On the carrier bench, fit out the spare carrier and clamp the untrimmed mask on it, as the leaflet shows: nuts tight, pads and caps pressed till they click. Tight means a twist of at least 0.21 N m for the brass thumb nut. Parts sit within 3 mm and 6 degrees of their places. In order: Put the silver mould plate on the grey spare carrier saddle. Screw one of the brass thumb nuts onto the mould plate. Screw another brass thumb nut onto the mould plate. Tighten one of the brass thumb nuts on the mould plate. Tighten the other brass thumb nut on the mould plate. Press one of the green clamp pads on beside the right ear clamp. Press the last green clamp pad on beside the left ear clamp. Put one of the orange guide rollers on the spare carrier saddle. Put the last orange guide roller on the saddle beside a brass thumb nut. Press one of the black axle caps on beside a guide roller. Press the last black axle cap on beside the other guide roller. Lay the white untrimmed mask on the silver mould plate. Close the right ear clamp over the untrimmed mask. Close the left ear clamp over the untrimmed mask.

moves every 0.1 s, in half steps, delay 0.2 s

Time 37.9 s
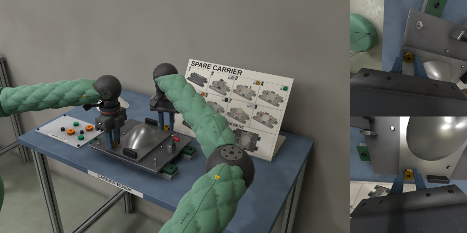C529 R488666533500600500404500529027e527624412 L442666505499600500554500584027e318627494

R500496496502608500500 L500500496500612500500
R500496496500608500500 L500500496500612500500
R500496496500606500500 L500500498500610500500e510512503
R500496498500606500500 L500500498500610500500
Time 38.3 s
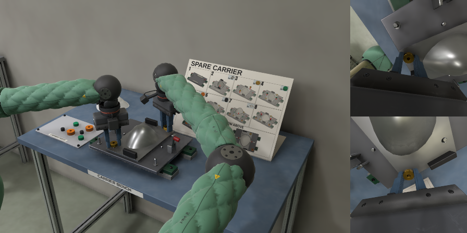C529 R488667533500600500455500590027e527623412 L442666505500600500599500517027e318628494

R500496498500606500500 L500500498500612500500
R500496496500606500500 L502500498500610500500e508508503
R500496496500606500500 L502500496500610500500
R500496496500608500500 L502500496500612500500
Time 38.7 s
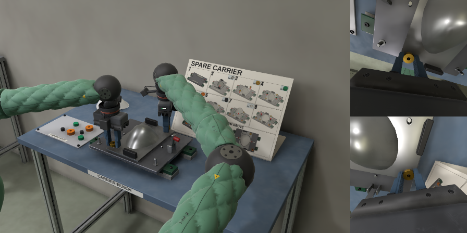C529 R488667533500600500520500598027e527623412 L442666505500600500587500450027e318629494

R500496496500608500500 L502500496500612500500
R500496496500608500500 L502500496500612500500e508510503
R500496496500608500500 L502500496500612500500
R500496496500606500500 L502500496500610500500
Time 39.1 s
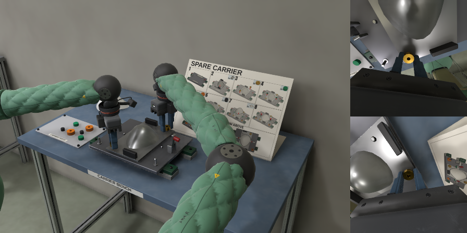C529 R488667533500600500583500556027e527622412 L442666505500600500527500404027e318630494

R500496498500608500500 L502500496500612500500
R500496496500606500500 L502500496500610500500e508510503
R500496496500608500500 L502500496500612500500
R500496496500608500500 L502500496500612500500
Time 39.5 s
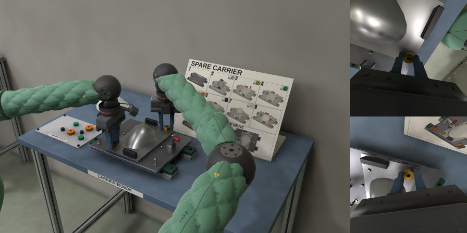C529 R488667533500600500599500484027e527622412 L442666505500600500451500413027e318631495

R500496496500610500500 L502500496500614500500e508514503
R500496496500608500500 L502500496500612500500
R500496496500608500500 L500500496500612500500e510510503
R500496496500608500500 L500500496500612500500
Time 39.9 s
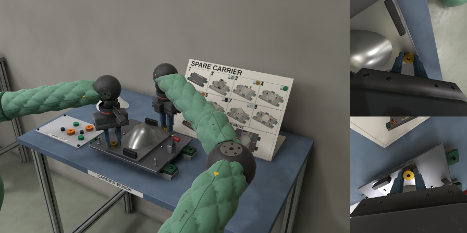C529 R488667533500600500552500414027e528620412 L442666505500600500402500483027e318632495

R500496496500608500500 L500500496500612500500
R500496496500606500500 L500500496500610502500e510510501
R500496496500608500500 L500500496500612502500
R500496496500606500500 L500500496500608500500
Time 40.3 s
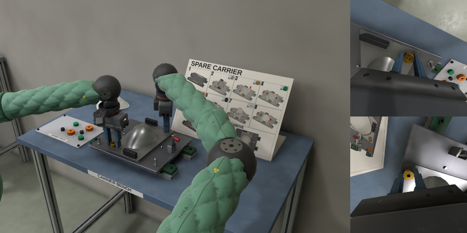C529 R488667533500600500488500401027e528619412 L442666505500600500413500549027e318633495

R500496496500584500500 L500500496500586500500
R500496496500542500500 L500500496500546500500
Le506500503
hold
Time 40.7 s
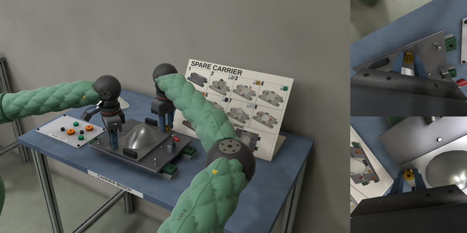C529 R488667533500600500423500436027e527619412 L442667505500600500472500596027e319635495

R500496496500500500500
hold
L500496498500500500500
hold
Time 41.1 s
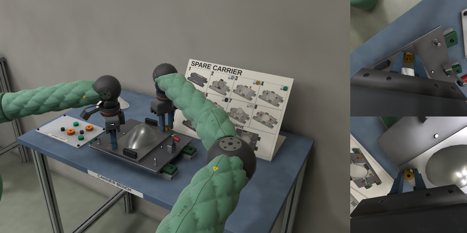C529 R488667533500600500422500437027e527617412 L442667505500600500475500597027e318633495

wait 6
R500496496500500500510 L500496498500500500510
R500496496500500500509 L500496498500500500509
hold
hold
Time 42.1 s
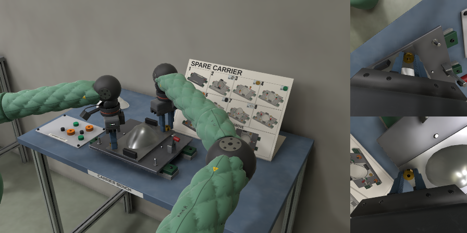C529 R488667533500600500422500437036e527617411 L442667505500600500475500597035e318634495

R500496498500490500500 L500498496500490500500
R500496498500454500500 L500498496500454500500
R500498498500418500500 L500500496500416500500
R500498496500396500500 L500500496500394500500
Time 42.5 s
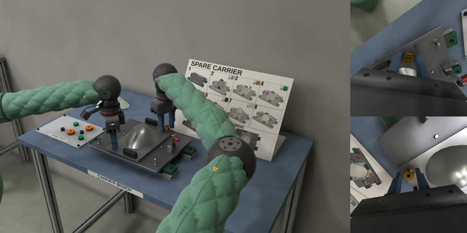C529 R488667533500600500426500433036e527617412 L442667505500600500469500595036e318634495

R500498496500388500500e482514512 L500498496500388500500e508498503
R500496496500388500500 L500496496500388500500
R500496496500384500500 L500494496500384500500
R500496496500386500500 L500496498500384500500
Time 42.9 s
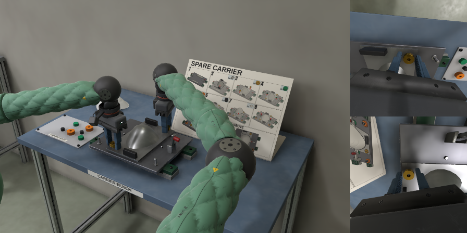C529 R488667533500600500491500400036e527618412 L442667505500600500413500549036e318633495

R500498498500386500500e483514510 L500496498500386500500e508498503
R500498498500382500500 L500498498500384500500
R500496496500382500500 L500496496502382500500
R500496496500384502500e483514510 L500496496502384500500e508500503
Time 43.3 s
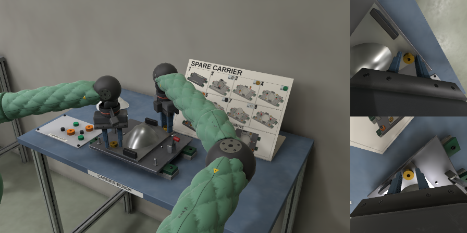C529 R488667533500600500558500418036e527619412 L442667505500600500402500480036e318633495

R500496496500386502500e482524514 L502494496500386500500
R500496498500386500500 L500496498500386500500
R498498498502384500500 L500498498500384500500
R500496498502384500500 L500498498500384500500e502498500
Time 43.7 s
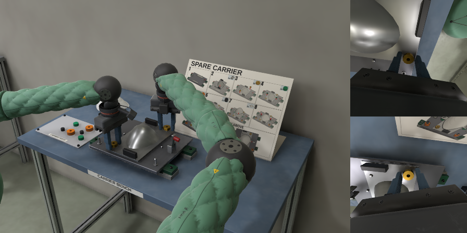C529 R488666533500600500599500488036e527620412 L442667505500600500449500414036e318631495

R500496496500386500500e483512510 L500496496502384500500
R500496496500384500500 L500494496502384500500e508504503
R500492496500384500500 L500492496502384498500
R500502496500384500500 L500500496500384500500e506510503
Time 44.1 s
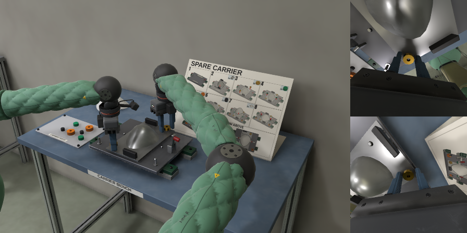C529 R488667533500600500570500571036e527621412 L442667505499600500537500407036e318629495

R498498498500384500500 L500496500500384500500
R500496496500382500500 L502494498500384500500
R500496496500382500500 L500496496500384500500e506498501
R500496496500386500500 L500496496500386500500
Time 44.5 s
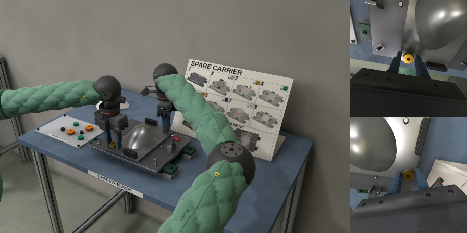C529 R488667533500600500506500600036e527622412 L442667505500600500589500455036e318629495

R500496496500386500500 L500496498500384500500
R500492498500384500500 L500496498500382500500
R500498496500386500500 L500498496502386500500
R500498498500386500500 L500496498502386500500e506496503
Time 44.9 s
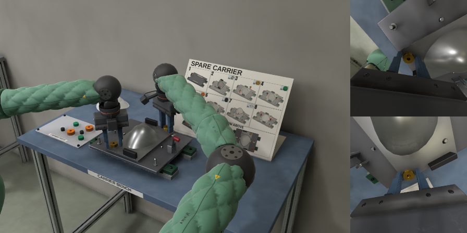C529 R488666533500600500423500564036e527623412 L442667505500600500589500545036e318629494

R502498496500390500500 L500496498500390500500
R500496496500426500500 L500496496500426500500
R500500496500468500500 L500500496500468500500
hold
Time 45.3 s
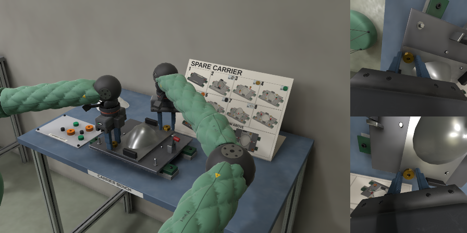C529 R488666533500600500400500499036e528622412 L442666505500600500539500592036e317627494

R498496498500500500484 L500496498500500500484
hold
R500496496
hold
